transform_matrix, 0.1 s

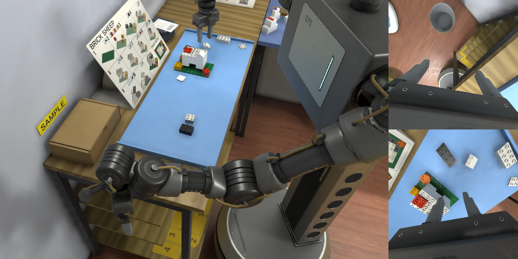R 262 -613 124, 0 0 -100, -88 -48 0, 45. L 638 162 112, 0 0 -100, 0 -100 0, 110. Base. Camera 562 614 927, -14 -65 -75, -98 18 3
right matrix: 0.478 -0.878 -0.001 0.262 -0.878 -0.478 0.001 -0.613 -0.001 0.000 -1.000 0.124; gripper: 0.045
left matrix: 1.000 0.001 0.001 0.638 0.001 -1.000 0.001 0.162 0.001 -0.001 -1.000 0.112; gripper: 0.110
base: 0.000 0.000 0.000

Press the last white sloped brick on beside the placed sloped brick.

right matrix: 0.309 -0.951 0.000 0.251 -0.951 -0.309 0.001 -0.641 -0.001 0.000 -1.000 0.111
left matrix: 1.000 0.001 0.000 0.638 0.001 -1.000 0.001 0.162 0.000 -0.001 -1.000 0.112
